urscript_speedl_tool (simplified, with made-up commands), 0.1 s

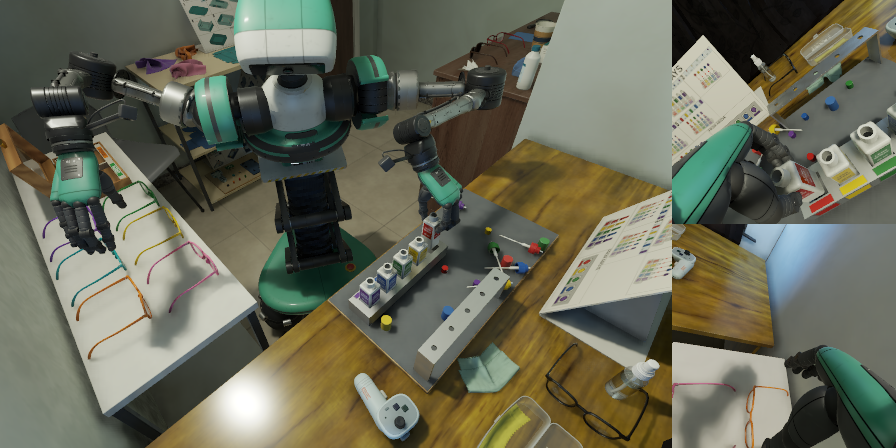R -443 429 457, 0 100 0, 22 0 -98, 96, tips 15 -12 123, 21 106 124, 4 106 125, -13 107 122, -28 104 102. L 201 573 571, 0 100 0, -68 0 74, 29, tips 15 -22 124, 24 -66 126, 7 -66 125, -10 -42 56, -22 -42 51. Base. Camera 706, -4 70 71, 100 5 0

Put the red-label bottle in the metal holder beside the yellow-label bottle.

right: speedl(in_tool([0.000, 0.000, 0.000, 0.00, 0.00, 0.00]), a=5)
right: rq_move(0)
right: set_thumb([0.000, 0.000, 0.000])
right: set_index([0.000, 0.000, 0.000])
right: set_middle([0.000, 0.000, 0.000])
right: set_ring([0.000, 0.000, 0.000])
right: set_little([0.000, 0.000, 0.000])
left: speedl(in_tool([-0.007, -0.027, 0.023, -0.16, -0.03, -0.10]), a=5)
left: rq_move(219)
left: set_thumb([0.000, 0.000, 0.000])
left: set_index([0.000, 0.000, 0.000])
left: set_middle([0.000, 0.000, 0.000])
left: set_ring([0.000, 0.000, 0.000])
left: set_little([0.000, 0.000, 0.000])
set_base([0.000, 0.000, 0.00])
